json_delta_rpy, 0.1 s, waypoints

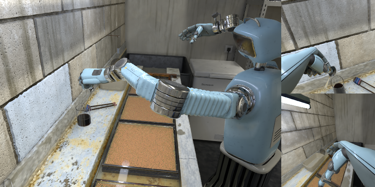R 505 -69 403, 33 66 -67, 91 -40 5, 108, tips 16 23 126, 25 155 127, 7 155 127, -11 156 122, -28 156 103. L 583 507 224, 43 -19 -88, -68 -71 -19, 0, tips 19 -77 125, 19 -89 126, 7 -66 80, -10 -65 57, -22 -62 51. Camera -255 896 612, 69 -59 -42, -63 -77 4

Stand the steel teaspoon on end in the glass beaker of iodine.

{"right": {"position": {"x": -0.4, "y": -0.3, "z": -0.4}, "rotation": {"roll": 0.1, "pitch": 0.0, "yaw": 0.0}}, "left": {"position": {"x": 35.0, "y": -26.5, "z": 6.5}, "rotation": {"roll": -6.1, "pitch": -8.7, "yaw": 0.5}, "thumb": {"thumb_x": 0.0, "thumb_y": -18.7, "thumb_z": -7.9}, "index": {"index_x": 4.0, "index_y": 22.0, "index_z": -10.0}, "middle": {"middle_x": 1.0, "middle_y": 1.3, "middle_z": -3.9}, "ring": {"ring_x": -0.2, "ring_y": -0.2, "ring_z": 0.0}, "little": {"little_x": 0.6, "little_y": 0.1, "little_z": 0.0}}}
